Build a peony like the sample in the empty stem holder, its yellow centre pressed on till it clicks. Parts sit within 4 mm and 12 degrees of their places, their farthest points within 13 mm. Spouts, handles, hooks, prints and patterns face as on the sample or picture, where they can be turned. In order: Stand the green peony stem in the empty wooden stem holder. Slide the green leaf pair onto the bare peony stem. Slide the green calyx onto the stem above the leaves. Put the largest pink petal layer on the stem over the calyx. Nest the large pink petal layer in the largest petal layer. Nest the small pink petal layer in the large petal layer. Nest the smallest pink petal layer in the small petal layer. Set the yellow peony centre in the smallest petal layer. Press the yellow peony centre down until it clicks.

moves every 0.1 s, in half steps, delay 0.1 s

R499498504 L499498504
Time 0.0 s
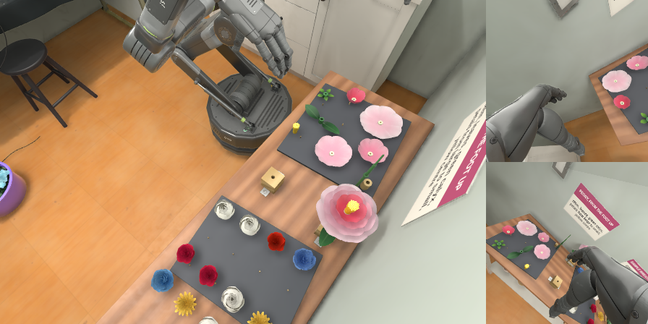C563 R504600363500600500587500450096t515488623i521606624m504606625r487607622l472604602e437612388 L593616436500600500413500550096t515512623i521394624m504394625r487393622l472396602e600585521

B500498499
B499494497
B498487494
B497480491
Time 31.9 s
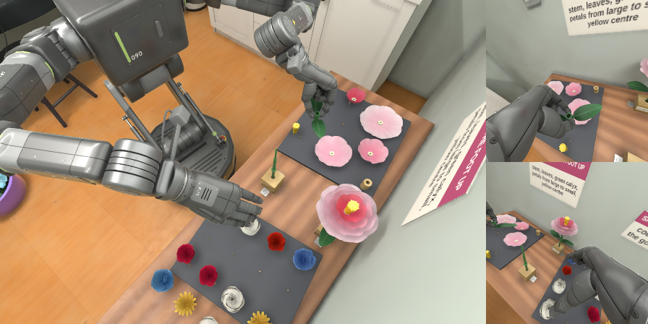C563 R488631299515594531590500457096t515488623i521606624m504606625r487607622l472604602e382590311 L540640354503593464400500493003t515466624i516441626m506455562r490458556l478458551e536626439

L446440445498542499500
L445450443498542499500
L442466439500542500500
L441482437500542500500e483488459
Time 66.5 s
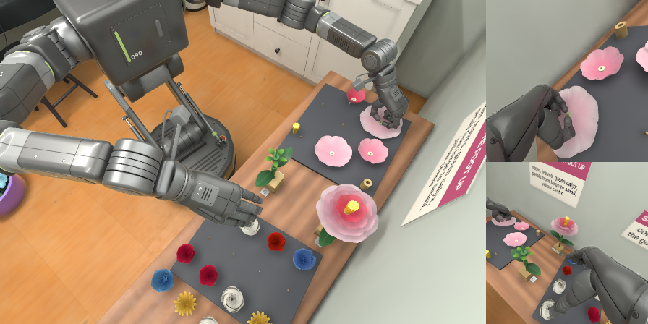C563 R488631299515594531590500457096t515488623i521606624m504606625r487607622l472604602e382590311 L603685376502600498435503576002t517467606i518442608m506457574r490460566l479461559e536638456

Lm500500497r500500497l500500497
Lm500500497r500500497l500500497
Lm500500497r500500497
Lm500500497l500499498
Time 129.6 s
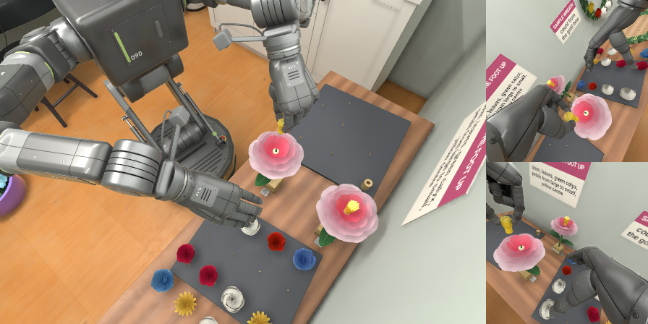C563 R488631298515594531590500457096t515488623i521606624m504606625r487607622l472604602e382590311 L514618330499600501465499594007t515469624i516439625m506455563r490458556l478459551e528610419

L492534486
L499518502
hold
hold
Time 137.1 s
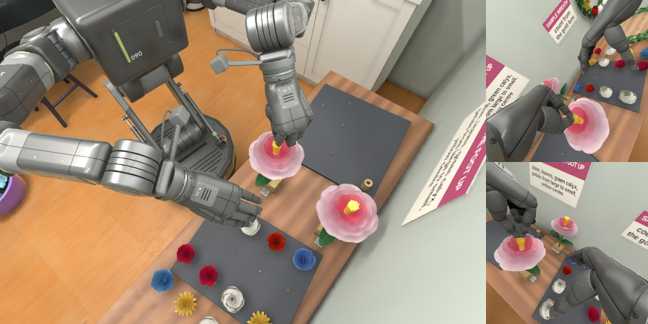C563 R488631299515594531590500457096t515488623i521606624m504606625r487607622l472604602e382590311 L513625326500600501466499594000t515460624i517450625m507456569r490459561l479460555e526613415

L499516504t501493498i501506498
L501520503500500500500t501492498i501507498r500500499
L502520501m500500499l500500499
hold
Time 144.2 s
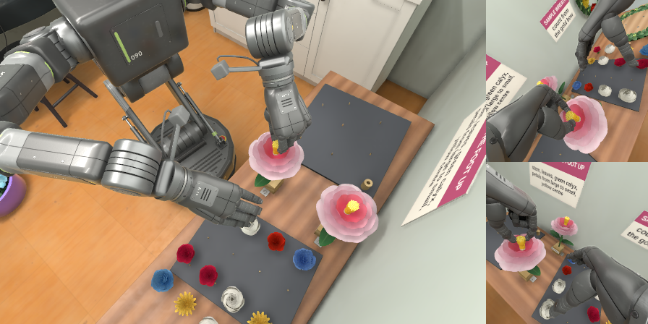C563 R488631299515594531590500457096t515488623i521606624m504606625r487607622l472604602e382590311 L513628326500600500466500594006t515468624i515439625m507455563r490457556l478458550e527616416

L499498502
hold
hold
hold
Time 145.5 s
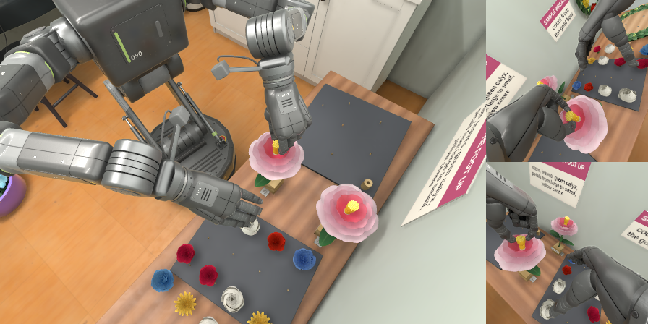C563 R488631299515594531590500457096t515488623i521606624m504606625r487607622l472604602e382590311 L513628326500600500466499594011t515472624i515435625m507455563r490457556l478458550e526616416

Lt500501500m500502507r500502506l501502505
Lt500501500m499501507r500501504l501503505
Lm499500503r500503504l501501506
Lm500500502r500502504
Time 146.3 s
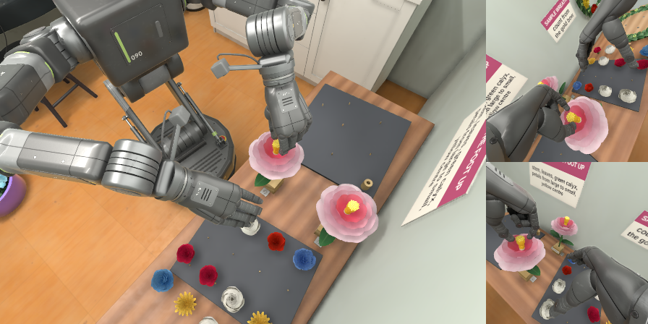C563 R488631299515594531590500457096t515488623i521606624m504606625r487607622l472604602e382590311 L513626326500600500466500594014t515473624i516432625m506457572r490461564l479460558e526615415

L521448574
L525454591
L529458599
L528462596500500500500
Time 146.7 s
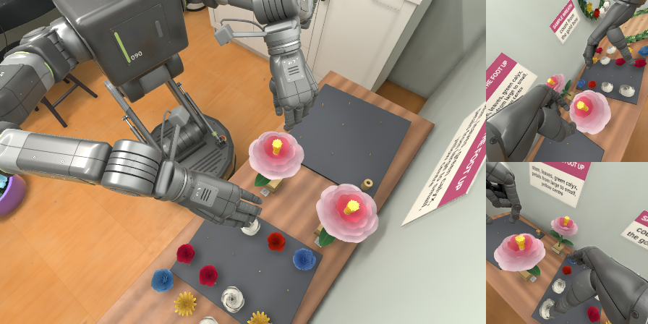C563 R488631299515594531590500457096t515488623i521606624m504606625r487607622l472604602e382590311 L516617337500600500466500594014t515473624i516432625m506457574r490460566l479461559e530612422

L522468583
L515476561
L509486538
L504490517
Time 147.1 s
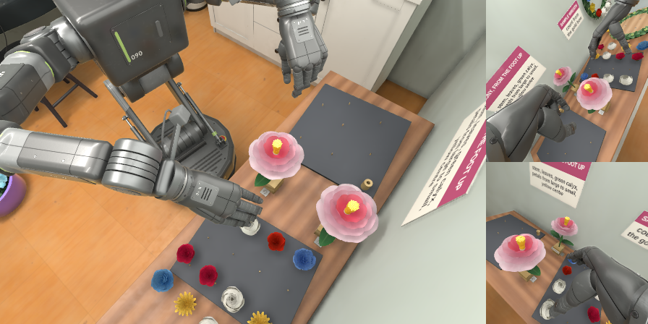C563 R488631299515594531590500457096t515488623i521606624m504606625r487607622l472604602e382590311 L521611353500600500466500594014t515474624i516432625m506457574r490460566l479461559e535611434

hold
L497498501
hold
hold
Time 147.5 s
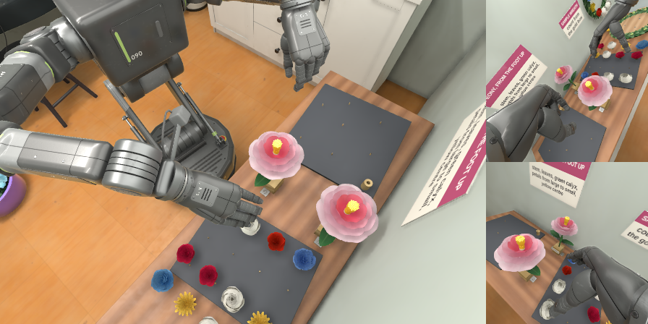C563 R488631299515594531590500457096t515488623i521606624m504606625r487607622l472604602e382590311 L521610355500600500466500594014t515474624i516432625m506457574r490460566l479461559e536611435

hold
hold
hold
hold
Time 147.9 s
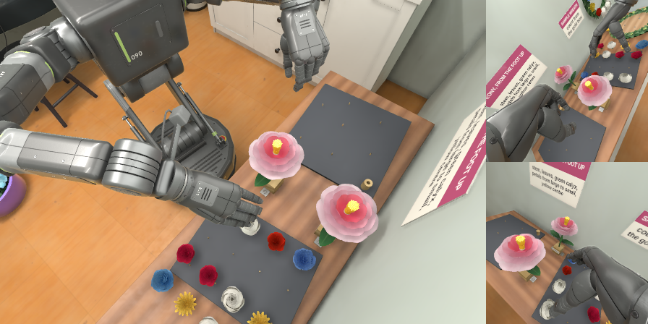C563 R488631299515594531590500457096t515488623i521606624m504606625r487607622l472604602e382590311 L521610355500600500466500594014t515474624i516432625m506457574r490460566l479461559e536611435

hold
hold
hold
hold
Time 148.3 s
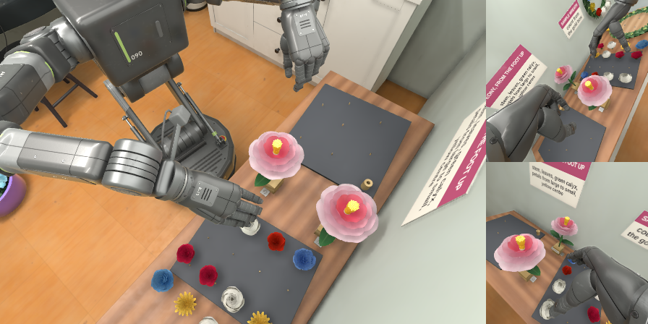C563 R488631299515594531590500457096t515488623i521606624m504606625r487607622l472604602e382590311 L521610355500600500466500594014t515474624i516432625m506457574r490460566l479461559e536611435

done
